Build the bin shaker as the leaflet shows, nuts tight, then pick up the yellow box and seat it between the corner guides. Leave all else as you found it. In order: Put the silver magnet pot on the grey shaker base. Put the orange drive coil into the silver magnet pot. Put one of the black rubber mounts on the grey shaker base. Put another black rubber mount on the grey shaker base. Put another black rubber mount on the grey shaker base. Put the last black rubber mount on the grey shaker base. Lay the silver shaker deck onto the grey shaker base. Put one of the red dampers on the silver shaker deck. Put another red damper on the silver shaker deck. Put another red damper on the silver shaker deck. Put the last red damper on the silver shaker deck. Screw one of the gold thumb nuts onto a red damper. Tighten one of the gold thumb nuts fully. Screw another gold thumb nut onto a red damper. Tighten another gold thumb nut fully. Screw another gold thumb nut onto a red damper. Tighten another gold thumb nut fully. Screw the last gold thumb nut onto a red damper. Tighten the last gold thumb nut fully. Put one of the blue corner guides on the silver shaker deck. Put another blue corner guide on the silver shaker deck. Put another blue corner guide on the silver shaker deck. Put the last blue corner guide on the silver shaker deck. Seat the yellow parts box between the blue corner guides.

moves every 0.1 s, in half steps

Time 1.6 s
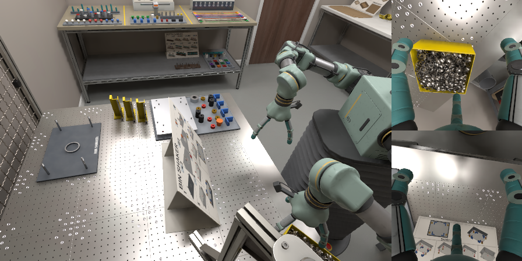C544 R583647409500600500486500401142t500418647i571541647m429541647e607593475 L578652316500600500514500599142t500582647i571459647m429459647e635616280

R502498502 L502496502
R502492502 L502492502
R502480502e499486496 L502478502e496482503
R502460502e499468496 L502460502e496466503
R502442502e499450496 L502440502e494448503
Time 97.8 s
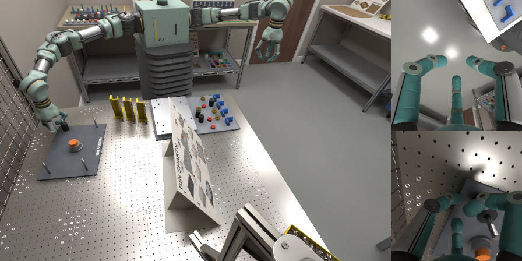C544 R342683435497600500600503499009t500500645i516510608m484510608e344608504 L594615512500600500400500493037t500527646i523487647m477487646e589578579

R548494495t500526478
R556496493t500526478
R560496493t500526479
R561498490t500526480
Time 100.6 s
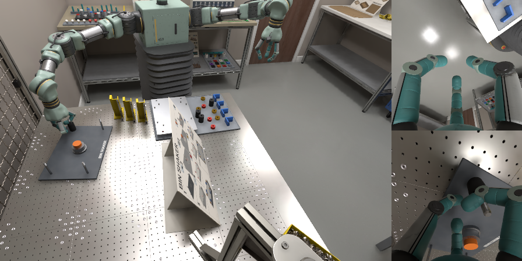C544 R356680431500600499600500502013t500503646i522503609m484510608e349608499 L593614513500600500400500493037t500527646i523487647m477487646e588578578

R559494470i486517496
R559494468i483519495
R557494471i481522495
R557494469i479524494
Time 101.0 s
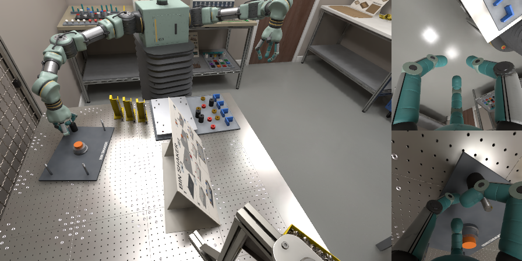C544 R360680429500600499600500503014t500500647i527499609m484510608e352608497 L594614513500600500400500493037t500527646i523487647m477487646e588578578

R557494469
R553494469i478523493
R550494472
hold
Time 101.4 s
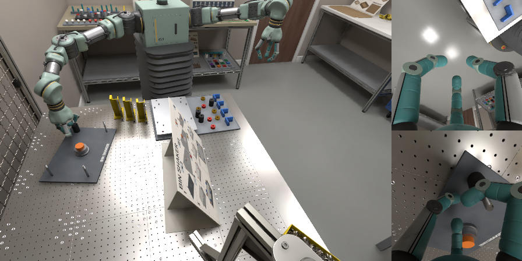C544 R362680427500600499600500503015t500500647i528499610m484510608e354609496 L594614513500600500400500493037t500527646i523487647m477487646e588578578

Ri477522492
Ri477522491
hold
Ri477521490
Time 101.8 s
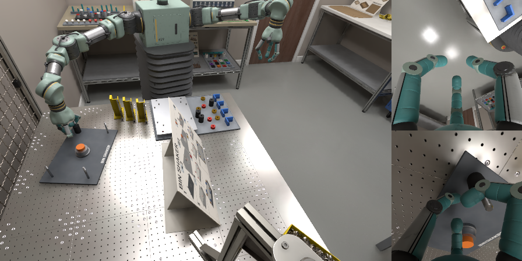C544 R364680426500600499600500503015t500500647i527499609m484510608e355609495 L594614513500600500400500493037t500527646i523487647m477487646e588578578

hold
Ri477520490
Ri477520491
Ri477519491
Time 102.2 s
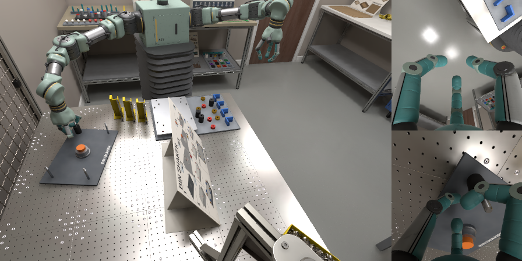C544 R365680426500600499600500502014t500500647i525500607m484510608e356609495 L594615512500600500400500493037t500527646i523487647m477487646e588578578

Ri477518491
R524494485
R525494481
R528496476
R531496472i477518491
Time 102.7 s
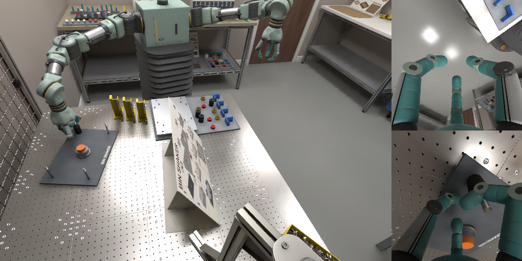C544 R365680426500600499600500502013t500500647i524500607m484510608e356609494 L594614513500600500400500493037t500527646i523487647m477487646e588578578

R534496467
R536496465i478518491
R540494466
R543494467
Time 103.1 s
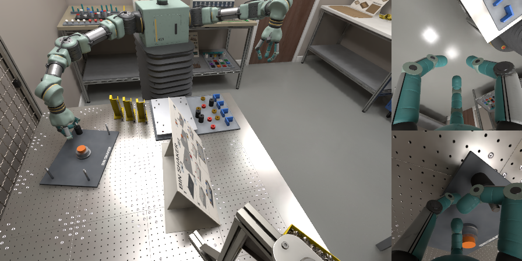C544 R365680423500600499600500503010t500500647i520498604m484510608e359609492 L593614513500600500400500493037t500527646i523487647m477487646e588578578

R541494470i481520494
Ri486520496
Ri484519497
Ri486520497
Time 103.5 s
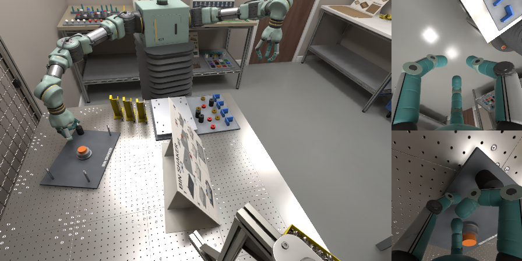C544 R366680421501600498600499504008t500500647i516499601m484510608e361609491 L594614512500600500400500493037t500527646i523487647m477487646e588578578

Ri485519499
R532498486i488520499
Ri487518498
Ri490520500
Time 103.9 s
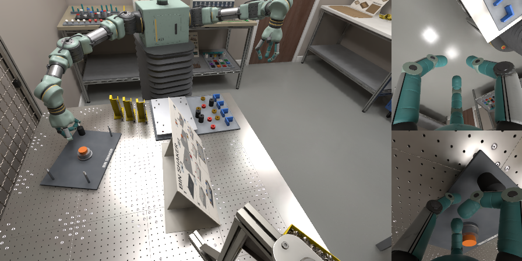C544 R366680421502600498600499505007t500500647i515503604m484510608e362609491 L594614513500600500400500493037t500527646i523487647m477487646e588578578

Ri489517499
Ri491517500
Ri492515500
R531494492i493514499
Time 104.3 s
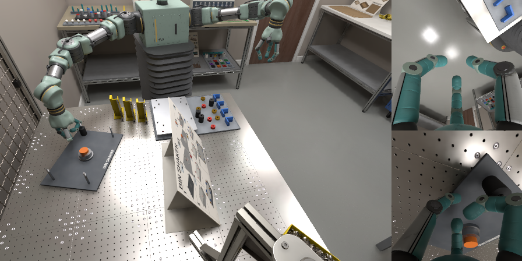C544 R366680420502600498600498505009t500500647i513513607m484510608e362610491 L594614512500600500400500493037t500527646i523487647m477487646e588578578

R520494496
R506492501i493510498
R495490505i494508498
R489482506i495506498
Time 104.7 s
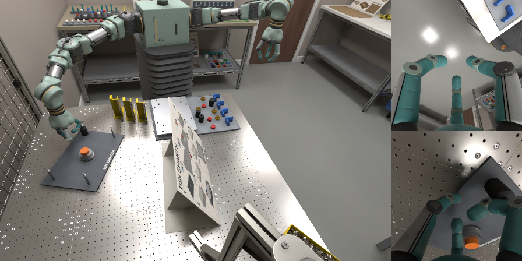C544 R366680420501600498600499505011t500500647i512518608m484510608e361609491 L594615512500600500400500493037t500527646i523487647m477487646e588578579

R491466506i497503498
R493444507i498501499
R499414506i500499499
R497394507i504494501
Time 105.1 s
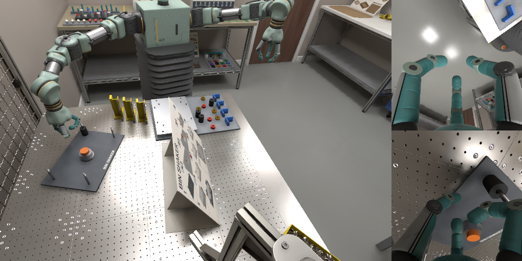C544 R365673420500600499600500501012t500500647i509521607m484510608e360606492 L595615512500600500400500493037t500527646i523487647m477487646e589578579

R497386507i506491501
R499400506
R501436504i503496500
R503468504i502497500
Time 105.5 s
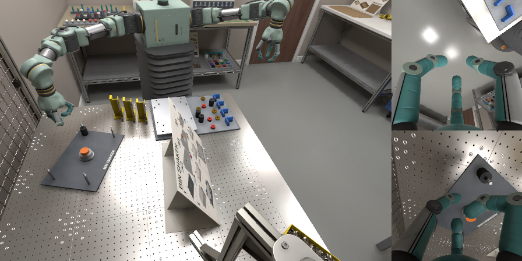C544 R364657421500600499600500500009t500500647i515512608m484510608e358598493 L594615512500600500400500493037t500527646i523487647m477487646e589578579

Ri502498500
hold
hold
hold
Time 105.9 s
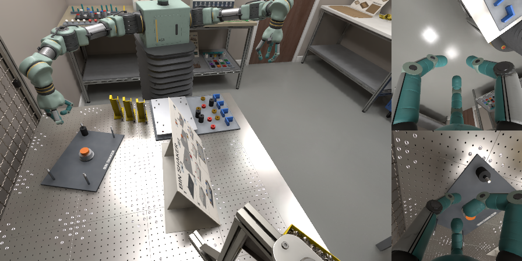C544 R364656421499600500600501500009t500500647i517510608m484510608e359597492 L594615512500600500400500493037t500527646i523487647m477487646e588578579

Rt500492503i502501508m498501508
Rt500467508i513507527m487508527
Rt500441506i536520538m464521538
Rt500435498i549528528m451528528
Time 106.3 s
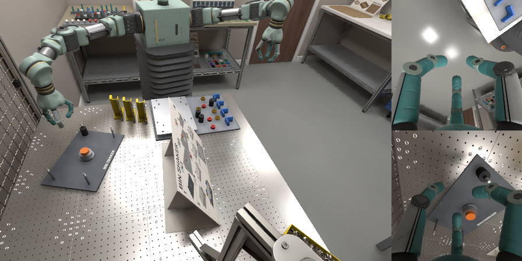C544 R364656421500600500600500500076t500455655i540523644m460523643e359597492 L594615512500600500400500493037t500527646i523487647m477487646e589578579

Ri537521511m463521511
Rt500475493i520511500m480511500
Rt500489496i508505498m492505498
hold
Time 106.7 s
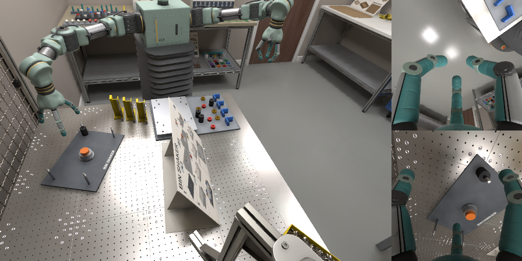C544 R364656421500600500600500500142t500419647i570540647m431540647e359597492 L594615512500600500400500493037t500527646i523487647m477487646e589578579

Rt500501499i499500499m501499499
R503478504t500511500i491495500m509494500
R507456507500498500500t500512500i490494500m510494500
R534436520500488500500t500510500i490494500m510494500
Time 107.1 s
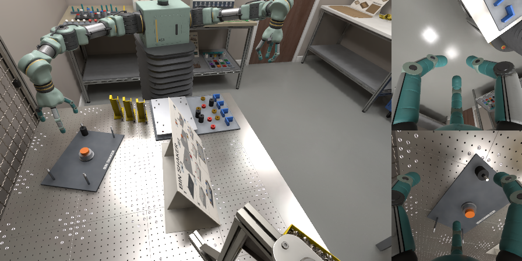C544 R364654421500600500600500500127t500428647i562536647m438536647e359596492 L594615512500600500400500493037t500527646i523487647m477487646e589578579

R568434538500478500500t500506499i491495499m509495499
R600442554500470500500t500505499i491495499m510495499
R616456563500466500500t500505500i490494500m510494500
R623468568500464500500t500507500i489494500m511494500
